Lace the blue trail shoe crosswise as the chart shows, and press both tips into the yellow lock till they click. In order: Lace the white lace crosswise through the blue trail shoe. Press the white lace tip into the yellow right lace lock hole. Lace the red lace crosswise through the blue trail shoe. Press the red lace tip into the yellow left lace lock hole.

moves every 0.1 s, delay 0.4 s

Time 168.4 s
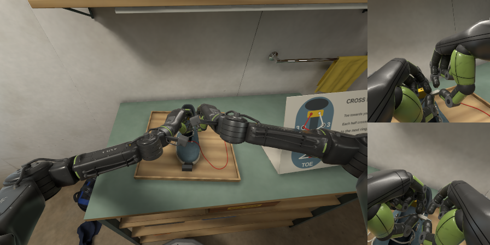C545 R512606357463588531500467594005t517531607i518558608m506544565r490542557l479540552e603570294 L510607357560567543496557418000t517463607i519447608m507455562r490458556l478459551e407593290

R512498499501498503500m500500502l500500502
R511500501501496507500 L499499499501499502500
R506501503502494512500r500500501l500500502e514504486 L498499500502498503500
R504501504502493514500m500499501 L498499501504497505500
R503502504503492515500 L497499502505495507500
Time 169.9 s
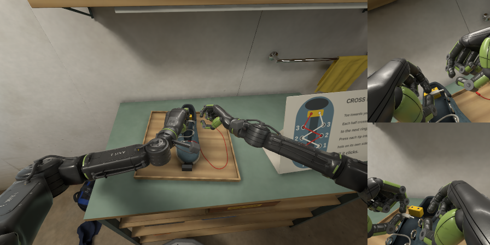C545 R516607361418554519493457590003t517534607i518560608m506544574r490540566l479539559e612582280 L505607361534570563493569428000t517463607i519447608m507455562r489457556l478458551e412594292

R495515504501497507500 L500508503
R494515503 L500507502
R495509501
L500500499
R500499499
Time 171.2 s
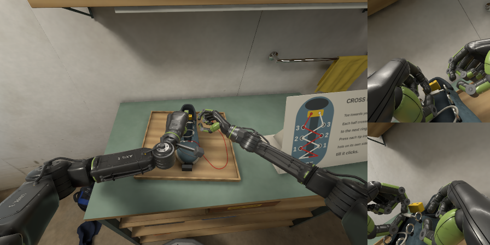C545 R514614365406532510492451587003t517534607i518560608m506544574r490540566l479539559e602596279 L504612364525569568492572431000t517463607i519447608m507455562r489457556l478458551e415596292

L504500500e505498504
L505500499
L505500500
L504500500
L504500500
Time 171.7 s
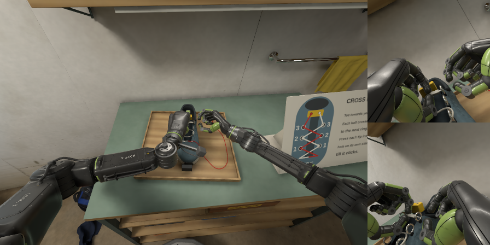C545 R514614365406532510492451587003t517534607i518560608m506544574r490540566l479539559e602596279 L506613364525569568492572431000t517463607i519447608m507455562r489457556l478458551e417597293

L504500499
hold
hold
R499499499
R497499498499502500500
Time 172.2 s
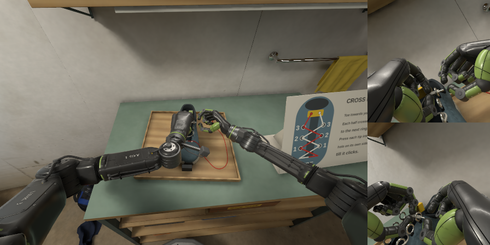C545 R514614365406532510492451587003t517534607i518560608m506544574r490540566l479539559e602596280 L509613365525569568492572431000t517463607i519447608m507455562r489457556l478458551e419597294

R496499497499505500500
R495499497499506499500
R494499498498506499500
R494499499
R494500499
hold
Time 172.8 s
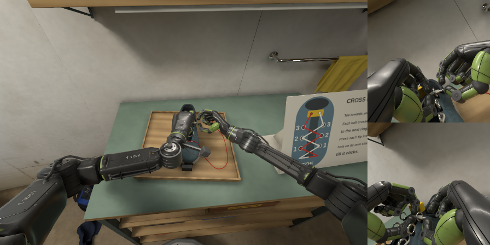C545 R513614364406532513496452588003t517534607i518560608m506544574r490540566l479539559e602597278 L509613365525569568492572431000t517463607i519447608m507455562r489457556l478458551e420597294

hold
Rt500504500i501494500
hold
R499499499i501494499
R499499499t500498499i500497499
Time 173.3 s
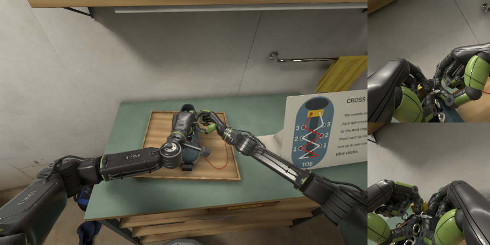C545 R511614364407533517500454589003t517534607i518560608m506544574r490540566l479539559e600600277 L509613365525569568492572431000t517463607i519447608m507455562r489457556l478458551e420597294

Rt500501498i500497498m500500499l500500499
Rm500500498r500500498l500500498
Rt501504498i501496498m500500497r500500497l500500497
Rt501504498i501495498m500500497
Rt501505498i501495497m500500497r500500497l501500498
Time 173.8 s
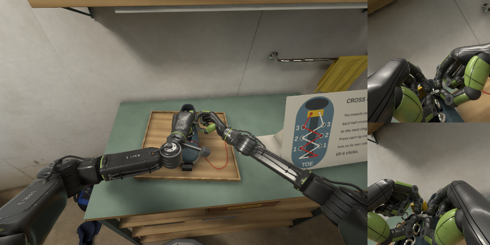C545 R511614364407533517500454589000t517537607i519554608m506543574r490540566l479539559e600600277 L509613365525569568492572431000t517463607i519447608m507455562r489457556l478458551e420597294

Rt501506498i501494497m500500497r500500497l501501498
Rt500507497i501493496m500500497l501501498
Rt501507497m500500497r500500497l500500498
Rt501508496i502492495m500500497l500500498
Rm500500497r500501497l500500498
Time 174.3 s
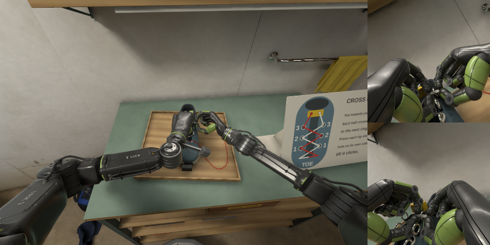C545 R511614364407533517500454589000t518537606i519553608m507544571r490540563l479539556e600600277 L509613365525569568492572431000t517463607i519447608m507455562r489457556l478458551e420597294

Ri502491495m500500497l500501498
R498498499t500508496
Rt500507496i498492495m500501498r500501499l500501499
Rt501509495l500501499 Lt502486492i502512493
Rt502511494i498491493r499501499 Lt502484490i502514491
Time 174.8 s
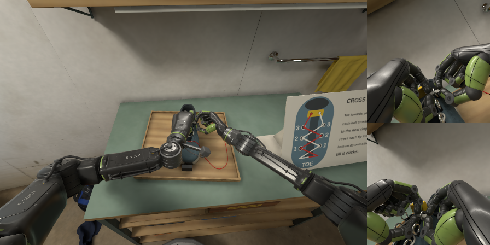C545 R511614364407533517500454589000t518537606i521553608m507544566r490540559l479540553e600600276 L509613365525569568492572431000t517463607i519447608m507455562r489457556l478458551e420597294

Ri502490493r499501499 Lt502488493i502511493
Rt503513493i502489493 Lt502489494i502510494m500500501
Rt503514492i502488492r500502499 Lt501493496i501505496m500501504r500502502l500500501
Rt503514492i501487491 L500499500t501499498i500498499m500501509r500501503l501502505
Lt500502499i499494499m500501510r500502506
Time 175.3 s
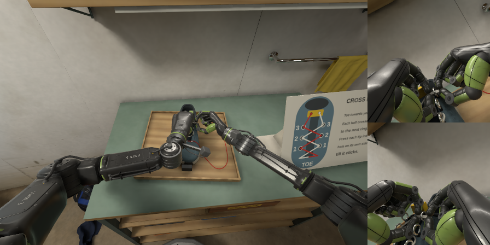C545 R511614364407533517500454589000t516537606i519553608m507545563r490541557l478542551e600600277 L509613365525569568492572431000t517463607i519447608m507455562r489457556l478458551e420597294

Lt501503500i499493500
Lm500501503l500500502
Rt502512493i502489493 Lt501503501m499500502r500500502l500500502
Li500500501r500500502
Lt500502500i500501500l500500502
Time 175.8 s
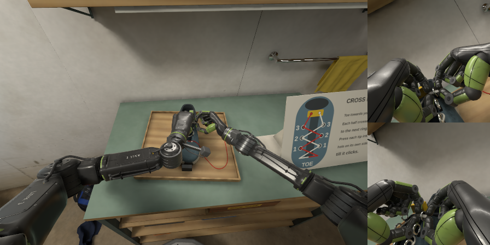C545 R510614364407533517500454589000t517537606i519553608m507545563r490543556l478542551e600600277 L509613365525569568492572431000t517463606i519444607m507457570r490458559l478460555e420597294

Lr500500502
L498498498r500500502
L495495496l501500501
R501499499 L493489494
R505500500 L494478493500500499500r500501501
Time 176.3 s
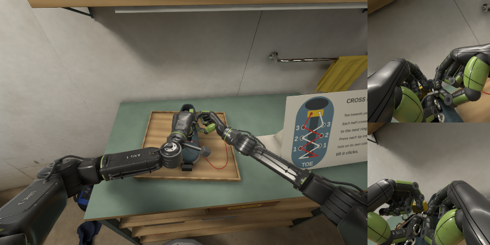C545 R510614364407533517500454589000t517537606i519553608m507545563r490543556l478542551e600600277 L509613365525569568492572431003t518466606i518440608m506457574r490459563l478461558e420597294

R509500501 L496472494498501497500t500499500e492488505
R511499501500500498500 L500477495495504493500e490487504
R510498500501501494500 L503484497493507490500
R508495500501501488500 L504489498491509488500
R508493499501501484500 L505492498490509487500
